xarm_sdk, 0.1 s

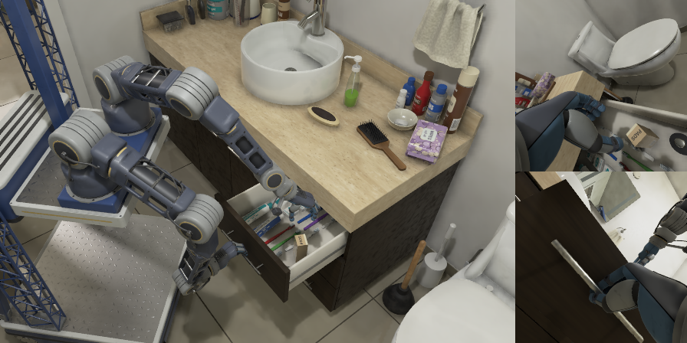R 587 -62 64, 54 54 -64, 45 45 77, 0, tips 13 35 103, 17 41 105, 4 36 102, -11 40 103. L 781 -36 239, 0 0 -100, -97 -26 0, 51, tips 12 -7 105, 18 -71 106, 3 -71 105, -10 -72 102. Camera 774 -931 1325, -10 70 -71, 99 15 0
right.set_servo_cartesian([587.2, -62.3, 63.9, 129.9, 0.0, 135.1])
right.set_gripper_position(0)
right.move_thumb(12.8, 35.1, 103.3)
right.move_index(17.4, 41.2, 104.9)
right.move_middle(3.7, 36.4, 102.4)
right.move_ring(-10.6, 40.3, 102.6)
left.set_servo_cartesian([780.9, -35.7, 238.9, -179.9, -0.2, -75.0])
left.set_gripper_position(539)
left.move_thumb(12.4, -7.3, 104.8)
left.move_index(17.7, -70.8, 105.8)
left.move_middle(3.3, -71.2, 105.2)
left.move_ring(-10.1, -71.9, 102.3)

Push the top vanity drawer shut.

right.set_servo_cartesian([586.6, -62.8, 65.9, 130.1, 0.0, 135.0])
right.move_thumb(18.8, 67.2, 83.3)
right.move_index(14.8, 20.4, 93.3)
right.move_middle(4.6, 29.2, 97.3)
right.move_ring(-10.0, 37.7, 101.5)
left.set_servo_cartesian([779.9, -36.9, 251.9, -180.0, 0.0, -75.0])
left.set_gripper_position(540)
left.move_thumb(12.4, -7.0, 104.7)
left.move_index(17.7, -71.0, 105.8)
left.move_middle(3.3, -71.0, 105.3)
left.move_ring(-10.1, -72.1, 102.3)
